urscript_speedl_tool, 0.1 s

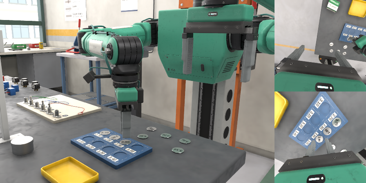R -29 254 620, 0 100 0, -16 0 99, 35. L 151 75 484, 0 100 0, -73 0 68, 110. Camera 298, 0 23 97, 100 -1 0

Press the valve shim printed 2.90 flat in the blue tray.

speedl(in_tool([0.023, 0.001, -0.164, 0.00, 0.00, 0.00]), a=5) # right
rq_move(82) # right
speedl(in_tool([0.000, 0.000, 0.000, 0.00, 0.00, 0.00]), a=5) # left
rq_move(0) # left
